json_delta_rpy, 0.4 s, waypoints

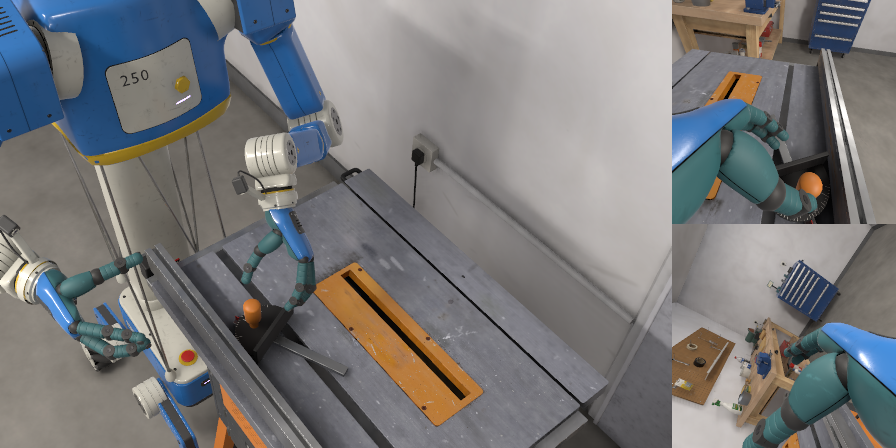R 522 -240 302, 47 87 12, 87 -44 -23, 96, tips 15 -12 123, 21 106 124, 4 106 125. L 480 -14 103, 14 -67 -73, -89 -41 21, 70, tips 15 -4 125, 21 -90 126, 4 -89 126. Camera 1162 -396 1119, -54 41 -74, 60 80 1

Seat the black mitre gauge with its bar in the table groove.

{"right": {"position": {"x": 0.1, "y": -0.1, "z": -0.1}}, "left": {"position": {"x": 2.8, "y": -22.3, "z": -59.1}, "rotation": {"roll": 0.1, "pitch": 0.1, "yaw": 0.5}, "grip": 0.74, "thumb": {"thumb_x": 0.0, "thumb_y": 0.3, "thumb_z": 0.1}, "index": {"index_x": 0.0, "index_y": 0.2, "index_z": 0.0}, "middle": {"middle_x": 0.0, "middle_y": -0.2, "middle_z": 0.0}}}
